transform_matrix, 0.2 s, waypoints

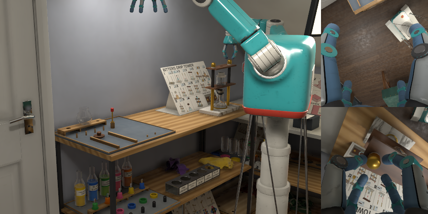R 374 -687 1181, 0 -1 -100, 55 84 -1, 37, tips 0 -25 123, 25 0 123, 0 25 123, -25 0 123. L 504 240 1467, 0 0 -100, 1 -100 0, 126, tips 0 73 123, 73 0 123, 0 -73 123, -73 0 123. Base. Camera -186 1833 1493, 36 -90 -24, -93 -37 0
right matrix: -0.835 0.550 -0.002 0.374 0.550 0.835 -0.008 -0.687 -0.003 -0.008 -1.000 1.181; gripper: 0.037; thumb: 0.000 -0.025 0.123; index: 0.025 0.000 0.123; middle: 0.000 0.025 0.123; ring: -0.025 0.000 0.123
left matrix: 1.000 0.006 -0.001 0.504 0.006 -1.000 0.000 0.240 -0.001 0.000 -1.000 1.467; gripper: 0.126; thumb: 0.000 0.073 0.123; index: 0.073 0.000 0.123; middle: 0.000 -0.073 0.123; ring: -0.073 0.000 0.123
base: 0.000 0.000 0.000

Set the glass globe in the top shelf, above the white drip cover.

right matrix: -0.835 0.550 -0.002 0.373 0.550 0.835 -0.008 -0.678 -0.002 -0.008 -1.000 1.202; gripper: 0.063; thumb: 0.000 -0.039 0.123; index: 0.039 0.000 0.123; middle: 0.000 0.039 0.123; ring: -0.040 0.000 0.123
